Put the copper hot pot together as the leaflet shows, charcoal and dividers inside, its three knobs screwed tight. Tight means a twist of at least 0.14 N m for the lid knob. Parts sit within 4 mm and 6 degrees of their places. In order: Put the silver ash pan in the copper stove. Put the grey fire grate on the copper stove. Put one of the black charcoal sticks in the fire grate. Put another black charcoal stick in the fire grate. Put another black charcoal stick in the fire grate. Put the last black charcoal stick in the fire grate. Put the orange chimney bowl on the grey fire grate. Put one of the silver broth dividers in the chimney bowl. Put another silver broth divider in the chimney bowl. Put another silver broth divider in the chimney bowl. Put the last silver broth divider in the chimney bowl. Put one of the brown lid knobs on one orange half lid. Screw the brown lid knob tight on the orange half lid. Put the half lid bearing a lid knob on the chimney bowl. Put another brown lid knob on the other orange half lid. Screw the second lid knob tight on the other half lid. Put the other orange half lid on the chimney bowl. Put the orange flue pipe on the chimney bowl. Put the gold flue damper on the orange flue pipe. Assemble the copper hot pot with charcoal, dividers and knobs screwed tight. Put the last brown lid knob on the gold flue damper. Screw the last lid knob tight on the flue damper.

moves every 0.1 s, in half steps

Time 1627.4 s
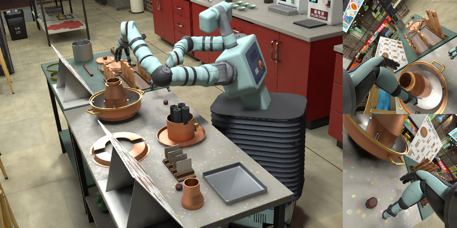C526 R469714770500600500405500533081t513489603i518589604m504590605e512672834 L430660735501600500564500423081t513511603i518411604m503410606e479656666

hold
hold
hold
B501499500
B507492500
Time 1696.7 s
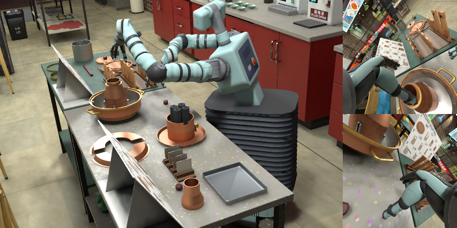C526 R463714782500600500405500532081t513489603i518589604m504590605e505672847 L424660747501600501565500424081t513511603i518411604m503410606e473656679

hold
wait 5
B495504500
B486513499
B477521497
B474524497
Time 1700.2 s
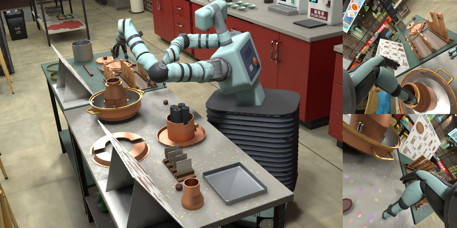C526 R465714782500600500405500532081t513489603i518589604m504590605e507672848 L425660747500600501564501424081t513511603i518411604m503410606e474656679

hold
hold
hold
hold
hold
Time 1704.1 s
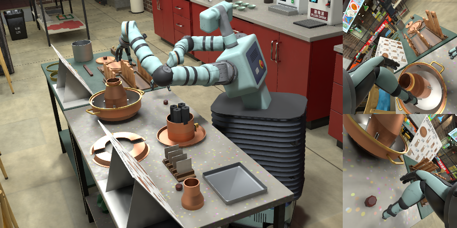C526 R470714770500600500405500533081t513489603i518589604m504590605e513672835 L431660736500600501564500423081t513511603i518411604m503410606e480656667

B506494501
B517485502
B524479502
B525478502
B518484502
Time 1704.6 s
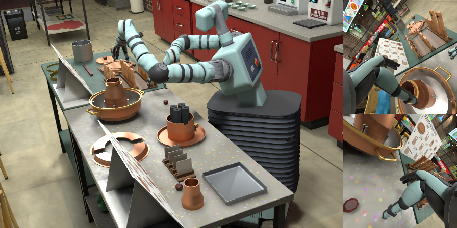C526 R464715782500600499405501532081t513489603i518589604m504590605e507673846 L425661747501600500565499424081t513511603i518411604m503410606e475656678

hold
hold
hold
hold
hold
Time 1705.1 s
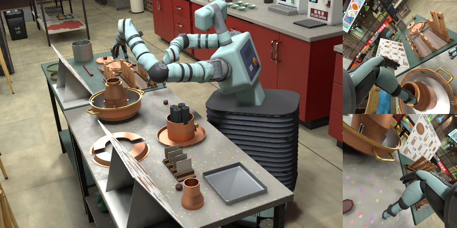C526 R464714781500600500405500532081t513489603i518589604m504590605e506672847 L425660746500600501565501424081t513511603i518411604m503410606e475656679

hold
hold
hold
hold
hold
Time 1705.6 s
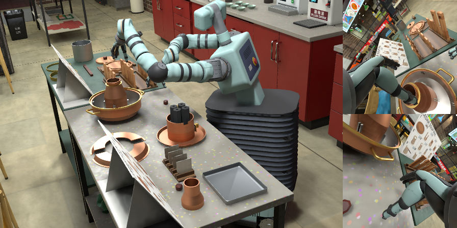C526 R464714782500600500405500532081t513489603i518589604m504590605e506672847 L425660747500600501565500424081t513511603i518411604m503410606e474656679

hold
hold
hold
hold
hold
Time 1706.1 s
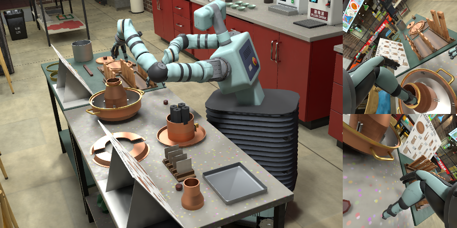C526 R464714783500600500405500532081t513489603i518589604m504590605e506672847 L425660747501600501565500424081t513511603i518411604m503410606e474656679

hold
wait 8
B496504500
B487512499
B478521498
B474524499
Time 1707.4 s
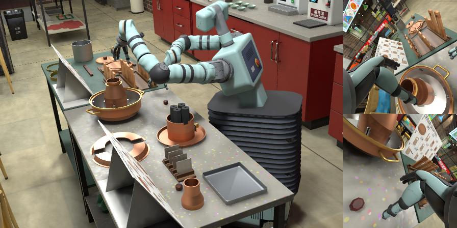C526 R468714775500600500405500532081t513489603i518589604m504590605e509672841 L428660740500600500565500424081t513511603i518411604m503410606e477656672

B479520499
B489510499
hold
hold
hold
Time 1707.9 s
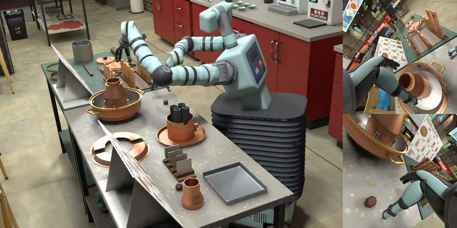C526 R469715771500600499405501532081t513489603i518589604m504590605e513673835 L430661736501600500564499423081t513511603i518411604m503410606e480656667

hold
hold
hold
hold
hold
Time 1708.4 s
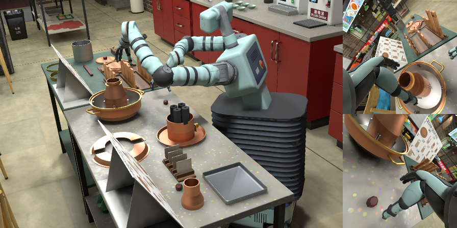C526 R470714770500600500405500532081t513489603i518589604m504590605e513672834 L431660735501600500564500424081t513511603i518411604m503410606e480656666

hold
hold
hold
hold
B502498500
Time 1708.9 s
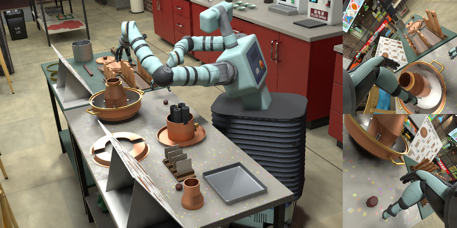C526 R470714770500600500405500532081t513489603i518589604m504590605e513672834 L431660734501600501564500424081t513511603i518411604m503410606e480656666

B510491501
B520482502
B525478503
B523480502
B514488501
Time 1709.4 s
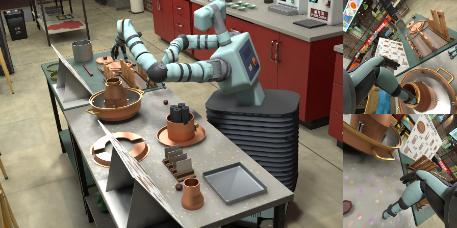C526 R463715783501600499405501532081t513489603i518589604m504590605e506673846 L424661748501600500565499424081t513511603i518411604m503410606e475656677

hold
hold
hold
hold
hold
